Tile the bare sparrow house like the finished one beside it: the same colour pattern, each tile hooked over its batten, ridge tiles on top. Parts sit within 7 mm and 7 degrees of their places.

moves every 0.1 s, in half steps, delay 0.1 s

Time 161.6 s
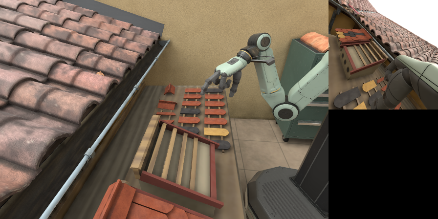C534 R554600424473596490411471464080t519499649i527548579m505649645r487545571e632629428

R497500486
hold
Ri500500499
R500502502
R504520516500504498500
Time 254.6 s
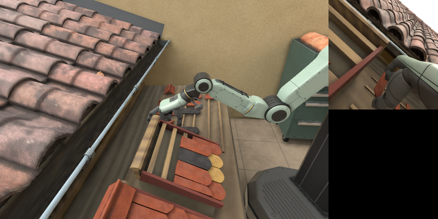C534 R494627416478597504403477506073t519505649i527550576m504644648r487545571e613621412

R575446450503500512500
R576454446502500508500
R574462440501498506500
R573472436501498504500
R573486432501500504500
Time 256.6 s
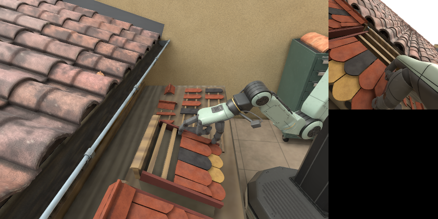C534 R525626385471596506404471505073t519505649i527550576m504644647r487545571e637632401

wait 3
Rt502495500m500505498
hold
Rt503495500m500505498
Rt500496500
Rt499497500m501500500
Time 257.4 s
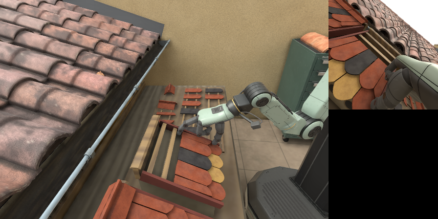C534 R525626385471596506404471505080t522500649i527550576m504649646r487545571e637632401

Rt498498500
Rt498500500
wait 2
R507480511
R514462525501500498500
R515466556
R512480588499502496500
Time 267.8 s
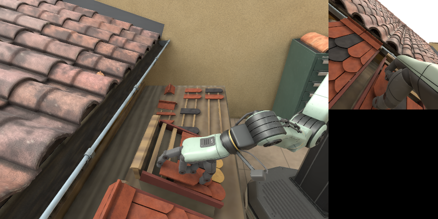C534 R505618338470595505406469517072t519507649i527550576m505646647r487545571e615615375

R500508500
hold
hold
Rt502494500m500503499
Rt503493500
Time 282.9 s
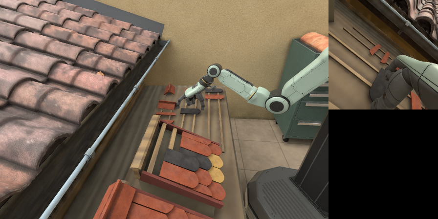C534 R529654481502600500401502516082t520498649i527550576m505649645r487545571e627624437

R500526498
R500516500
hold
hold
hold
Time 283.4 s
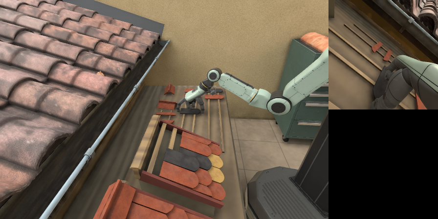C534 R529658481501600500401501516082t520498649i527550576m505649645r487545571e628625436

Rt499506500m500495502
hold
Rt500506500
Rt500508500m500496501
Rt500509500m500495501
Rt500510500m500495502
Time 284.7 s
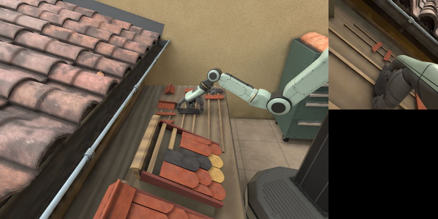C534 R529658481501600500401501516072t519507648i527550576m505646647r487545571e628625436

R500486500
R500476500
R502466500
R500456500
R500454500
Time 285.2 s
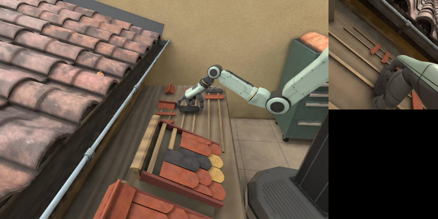C534 R529652481501600500401501516072t519507648i527550576m505646646r487545571e627625437

R500470500
R500490500
hold
hold
R500476484
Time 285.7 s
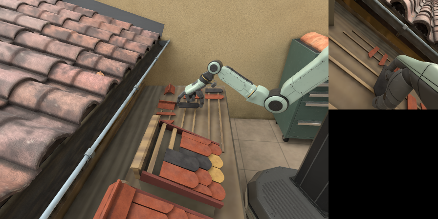C534 R529647481501600500401501516072t519507648i527550576m505646646r487545571e625623438

R500452465501500504500
R501444440502500508500
R502448419502500508500
R499450408502500510500
R497454406503500512500
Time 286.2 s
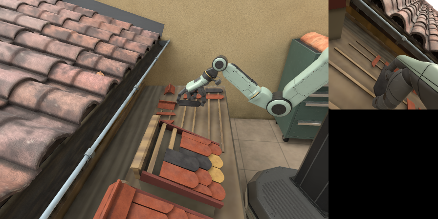C534 R529635466495600502401495516072t519507648i527550576m505646646r487545571e626625433

R498460404501498512500
R498460404501498512500
R498462404503500512500
R496464404503500512500
R496466402502500510500
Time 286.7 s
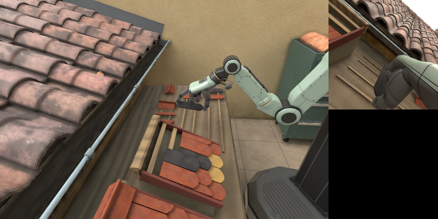C534 R527624440484599505403483516072t519507648i527550576m505646646r487545571e629629422

R494468403500500510500
R494470403501498512500
R494472401502498510500
R491474399502500510500
R489474400502500510500
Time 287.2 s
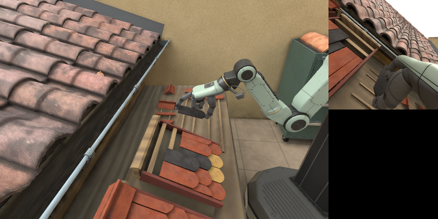C534 R524615411473596507405472515072t519507648i527550576m505646646r487545571e629629408

R489476400502500508500
R487480400499498506500
R483484401499498506500
R481490400501500506500
R477498401501500506500
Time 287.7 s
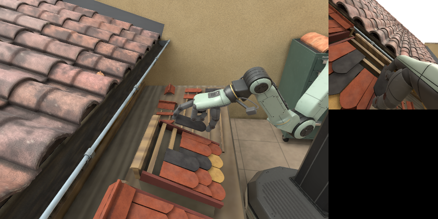C534 R520610386468594509407467514072t519507648i527550576m505646646r487545571e626627399

R474506407
R474520432499498502500
R477528462499498502500
R486520485
R495506497
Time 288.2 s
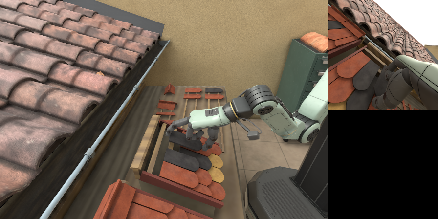C534 R513614368466593509408465514072t519507648i527550576m505646647r487545571e623625390

hold
R500498502500500502500
hold
hold
R498506500499500496500
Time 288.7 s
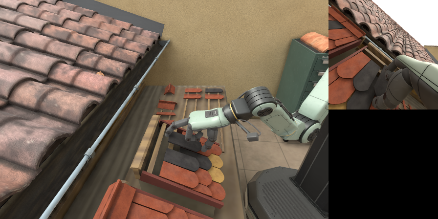C534 R513614368464593509408464514072t519507648i527550576m505646647r487545571e624625390

R496512499500502492500
R494516499500502490500
R494516499500500492500
R496518499501500496500
R498514499
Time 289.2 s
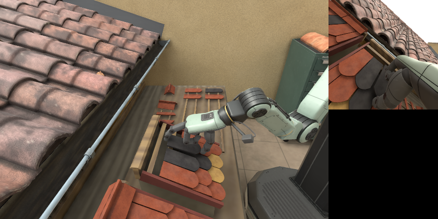C534 R511618367471595509406470514072t519507648i527550576m505646647r487545571e621624389

R500510498
hold
hold
hold
Rt502494500m500503499
Rt503493500m500504498
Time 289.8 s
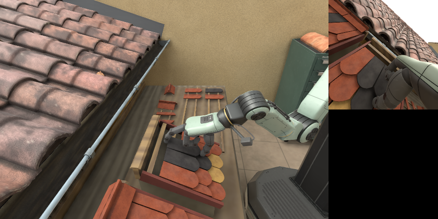C534 R511620367471595509406470515073t519506648i527550576m505647646r487545571e622624389

Rt503493500m500504498
Rt500495500m500502499
Rm500499500
Rt498499500
Rt498499500
Rt499500500
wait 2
R511482512500500498500
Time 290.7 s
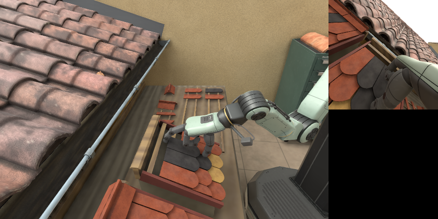C534 R511620367471595509406470515082t520498648i527550576m505649645r487545571e622624389

R522466526
R533470552500500498500
R541484579499500496500
R542494595499500496500
R543502599499500494500
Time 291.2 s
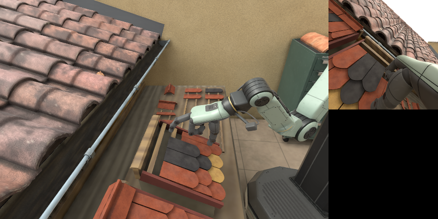C534 R518614378473596509405471515082t520498648i527550576m505649645r487545571e624626394

R541508597499500494500
R539510596499502494500
R539512598499502494500
R539514598500500492500
R537514598500500492500
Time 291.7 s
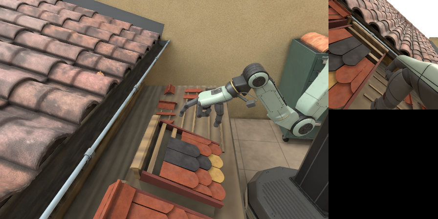C534 R530616404477597507404476515082t520498648i527550576m505649645r487545571e632631406

R537516596499500494500
R537516596499502494500
R537518596498502492500
R537518596498500492500
R537520596498500492500
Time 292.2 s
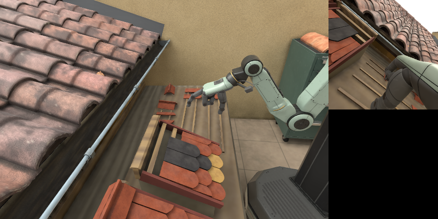C534 R541621431483598505403482516082t520498648i527550576m505649645r487545571e638633416

R535520597500502492500
R535522597500502492500
R535522597498500492500
R535522597498500492500
R535524597498502492500
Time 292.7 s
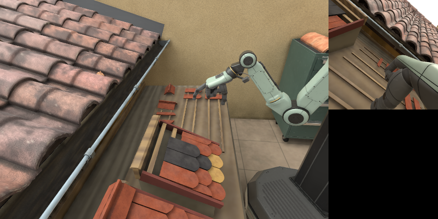C534 R552627457489599503402489516082t520498648i527550576m505649645r487545571e642633425

R534524595498502492500
R534524595500500492500
R534526595501500494500
R534528595499500494500
R534530595499500494500
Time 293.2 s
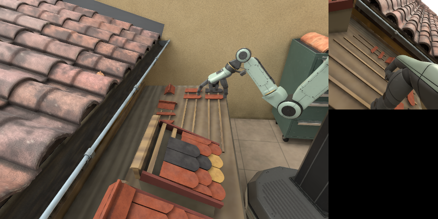C534 R562634483496600501401496516082t520498648i527550576m505649645r487545571e643631436

R532532593501502494500
R532534593501502496500
R531540591501500496500
R530544583
R522548561501502498500
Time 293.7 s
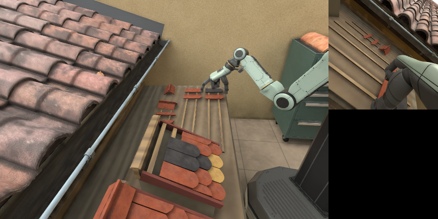C534 R573644511501600499401501516082t520498648i527550576m505649645r487545571e645627449

R512546536501502498500
R504528516
hold
hold
hold
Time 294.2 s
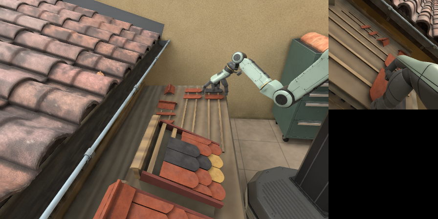C534 R575652518502600499401502517082t520498648i527550576m505649645r487545571e646626450

hold
R502512500
R502524500500498500500
R502528500
R500524500
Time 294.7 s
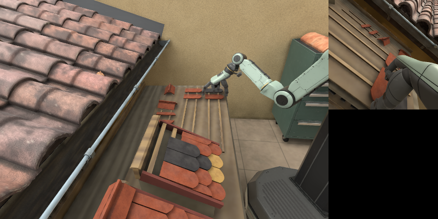C534 R576655518502600499401502516082t520498648i527550576m505649645r487545571e646627450

R500516500
hold
hold
hold
Rt499507500m500495502
hold
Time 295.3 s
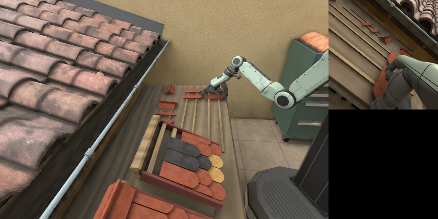C534 R576658518502600500401502516082t520498648i527550576m505649645r487545571e647627449

Rt500507500
Rt500507500m500495502
Rt501510500
Rt500510500
hold
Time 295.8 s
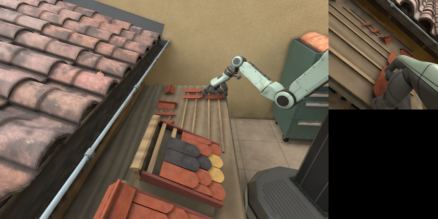C534 R576658518502600500401502516072t520506648i527550576m505645646r487545571e647627449

hold
Rt499506500
Rt498505500
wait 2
R500494500
R500486500
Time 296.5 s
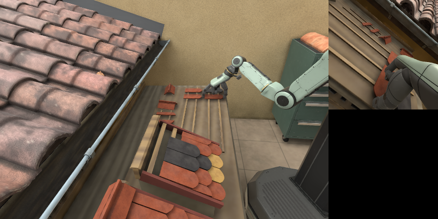C534 R576658518502600500401502516072t518507648i527550576m505646646r487545571e647627449

R500476500
R500466500
R500456500
R500454500
R500470500
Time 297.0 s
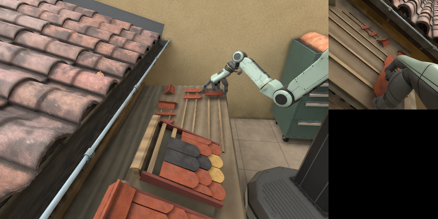C534 R576650519502600500401502516072t518507648i527550576m505646646r487545571e645626451

hold
hold
hold
R496476484500500502500
R488450464501500504500
R479444437500500508500
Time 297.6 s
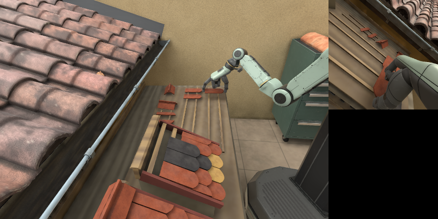C534 R575644516501600500401501516072t518507648i527550576m505646646r487545571e644626451

R470450415500500510500
R466456405501500512500
R465462401501500512500
R467466401501500512500
R465466401501500512500
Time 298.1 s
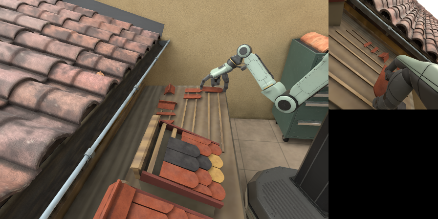C534 R567632495492600502402492516072t518507648i527550576m505646646r487545571e644629441

R464468399501500512500
R464472399501498512500
R464472399500498510500
R462472400500500510500
R462474400500500510500
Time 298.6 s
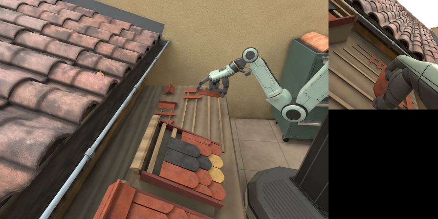C534 R555623465481598504403481516072t518507648i527550576m505646646r487545571e645633427

R462476400500498510500
R462476400500498510500
R462478400500500508500
R462476398499500506500
R462478398499500506500
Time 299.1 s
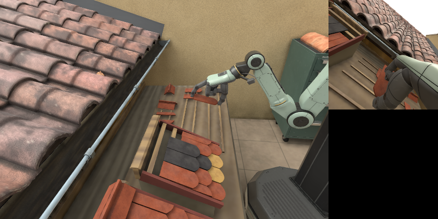C534 R545617441474596505405473516072t518507648i527550576m505646646r487545571e643634419

R460480398499498506500
R460480398499498506500
R460482398499500506500
R458484399499500506500
R456486399
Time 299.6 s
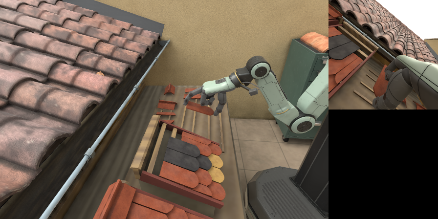C534 R533611413469595505406468516072t518507648i527550576m505646646r487545571e635632410

R456490399501498504500
R455498402
R457506409
R462518435499500502500
R471528464
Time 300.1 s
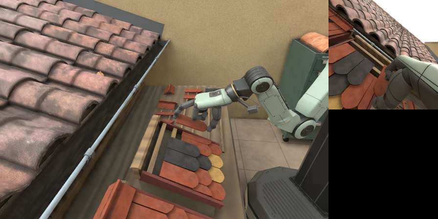C534 R519610384467594506407466515072t518507648i527550576m505646646r487545571e626627397

R485522489
R496508501
hold
hold
R496506501500500498500
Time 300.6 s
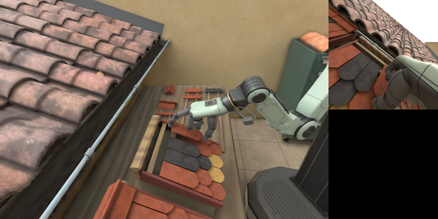C534 R516614381466594505407466515072t518507648i527550576m505646646r487545571e626627397

R493514504501500494500
R491518504501500494500
R493518504501500496500
R496516501
R498514500
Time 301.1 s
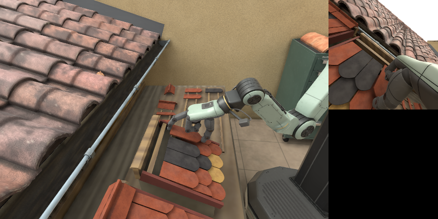C534 R514618382470595506406469515072t518507648i527550576m505646646r487545571e625627397

hold
hold
hold
Rt503494500m500503499
Rt503493500m500504498
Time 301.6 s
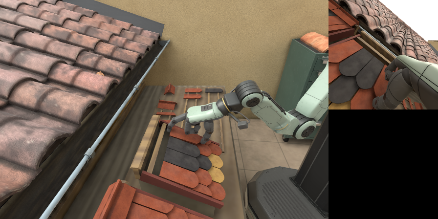C534 R514620382470595506406470515072t518506648i527550576m505646646r487545571e626627397

R500500500t503493500m500505498
Rt501495500m500502499
Rt499498500
Rm500499501
Rt498500500
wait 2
R504480509500500498500
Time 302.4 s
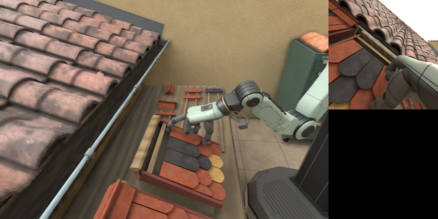C534 R514620382470595506406469515083t519498648i527550576m505649645r487545571e626627397

R508462525
R500464555
R491480584
R484494598500500498500
R478506601
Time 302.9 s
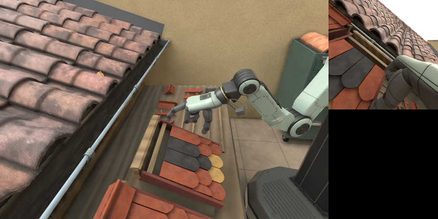C534 R514613396471596505406470515082t519498648i527550576m505649645r487545571e622626404

R476514600500500498500
R475520598499500496500
R475524598
R473526597500500498500
R473530597499500496500
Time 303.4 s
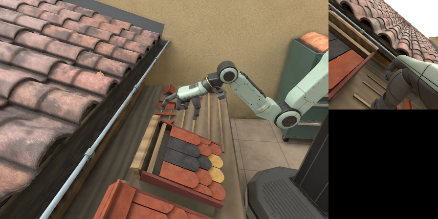C534 R508617421474596505405473515082t519498648i527550576m505649645r487545571e619625413

R473534595499502494500
R472538593501502494500
R471540589501500494500
R469542587500500492500
R469544587499500488500
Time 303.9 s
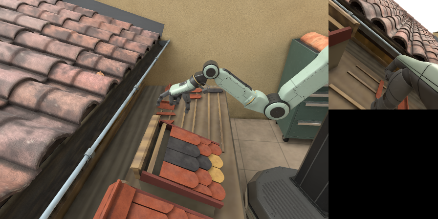C534 R501629449480598503403480515082t519498648i527550576m505649645r487545571e613619427

R468550585499500486500
R467552581497500486500
R471550570499500486500
R475546559499500486500
R478546548499500486500
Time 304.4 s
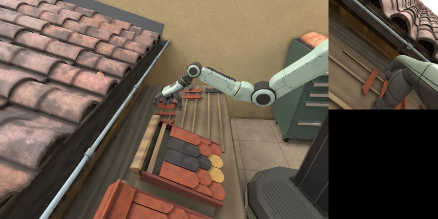C534 R493642471494600500401494515082t519498648i527550576m505649645r487545571e602607439

R482548537500500490500
R487544524500500492500
R494526510
hold
hold
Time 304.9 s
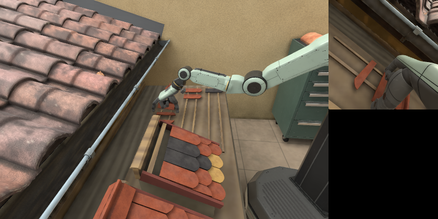C534 R490652479503600499401503515082t519498648i527550576m505649645r487545571e597600443

hold
hold
R500514500500500502500
R502526500501502504500
R502530500
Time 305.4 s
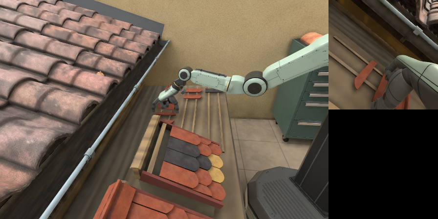C534 R490653479502600499401502515082t519498648i527550576m505649645r487545571e598600443

R500524498
R500514500
hold
R500500500
hold
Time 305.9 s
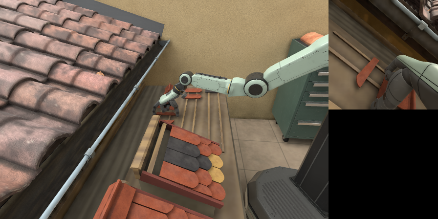C534 R490658479501600500401501516082t519498648i527550576m505649645r487545571e599601443

Rt500507500m500495502
hold
Rt500507500m500495502
Rt500504500m500497501
Rt500505500m500496501
Rt500506501m501495502
